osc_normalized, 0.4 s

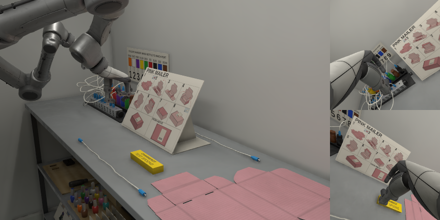R 528 -176 1055, 6 9 -99, 99 -9 5, 11, tips 17 32 122, 18 70 124, 7 47 80, -11 43 72. L 585 191 1132, 29 13 -95, -96 2 -29, 11, tips 16 -31 123, 18 -70 124, 7 -47 80, -11 -43 72. Base. Camera 26 -1246 1361, 53 80 -28, 83 -55 -1

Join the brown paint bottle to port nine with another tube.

[-0.130, -0.501, -0.234, -0.335, 0.036, 0.026, 0.80, 0.000, 0.000, 0.000, 0.000, 0.000, 0.000, 0.000, 0.000, 0.000, 0.000, 0.000, 0.000, -0.237, -0.260, -0.393, 0.236, 0.120, 0.035, 0.80, 0.000, 0.000, 0.000, 0.000, 0.000, 0.000, 0.000, 0.000, 0.000, 0.000, 0.000, 0.000, 0.000, 0.000, 0.000]
